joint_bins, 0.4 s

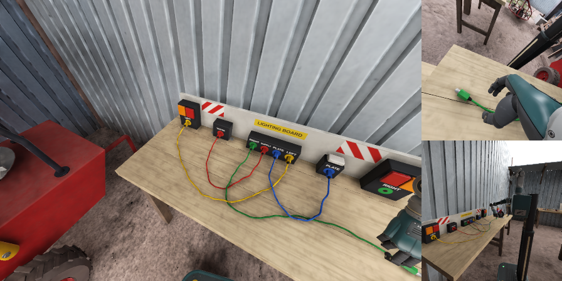R joints 75 83 -94 88 -84 98 35, 342 -509 69, 9 -22 -97, -87 46 -19, 44, tips 15 17 124, 23 76 125, 6 76 125, -10 40 66, -21 39 60. Torso joints 718. Base. Camera 131 12 622, 68 16 -71, 22 -97 0

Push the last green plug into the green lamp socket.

123 129 127 116 132 123 126 94 128 132 128 128 127 128 128 126 127 128 128 128 128 128 127 128 128 128 128
